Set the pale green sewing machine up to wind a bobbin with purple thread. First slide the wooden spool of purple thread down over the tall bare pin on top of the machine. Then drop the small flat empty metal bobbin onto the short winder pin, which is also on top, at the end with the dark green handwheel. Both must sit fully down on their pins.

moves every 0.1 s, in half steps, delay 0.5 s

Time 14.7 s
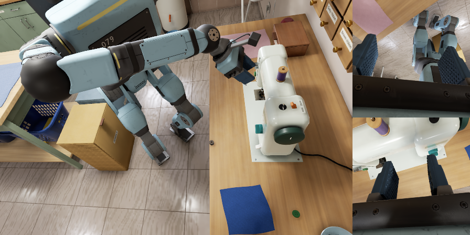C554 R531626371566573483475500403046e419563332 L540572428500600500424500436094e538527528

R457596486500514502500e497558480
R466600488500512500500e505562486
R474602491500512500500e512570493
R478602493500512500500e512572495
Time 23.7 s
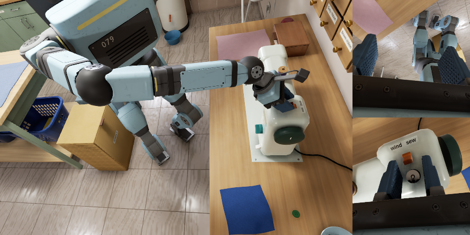C554 R559643351565574481473500404033e435582341 L540572428500600500424500436094e537526528

R480430505
R466434508
R453444512
R455458512
R465470510
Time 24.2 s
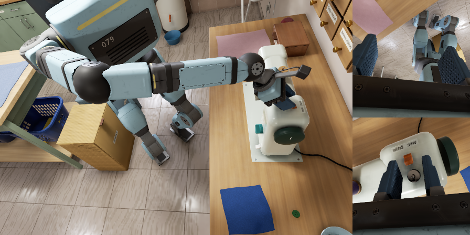C554 R559639351565574481473500404033e434579341 L540572428500600500424500436094e537526528

R482484505
R494496502
hold
hold
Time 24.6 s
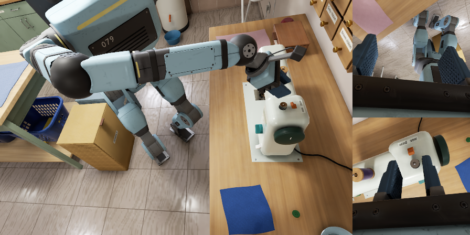C554 R552625353565574481473499404033e427568337 L540572428500600500424500436094e537526528

hold
hold
hold
hold
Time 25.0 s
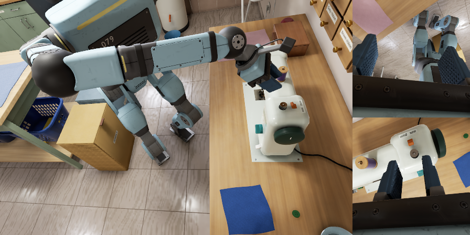C554 R547620355565574481473500404033e424564335 L540572428500600500424500436094e537526528

hold
hold
hold
hold
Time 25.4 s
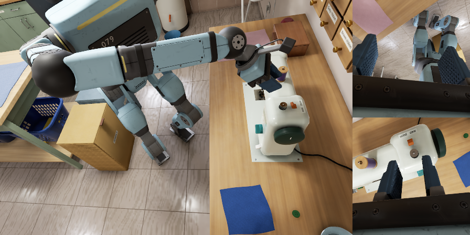C554 R547620355565574481473500404033e424564335 L540572428500600500424500436094e537526528

hold
hold
hold
hold
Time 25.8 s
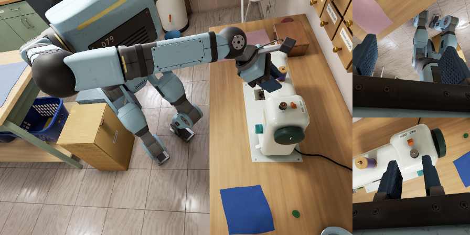C554 R547620355565574481473500404033e424564335 L540572428500600500424500436094e537526528

done
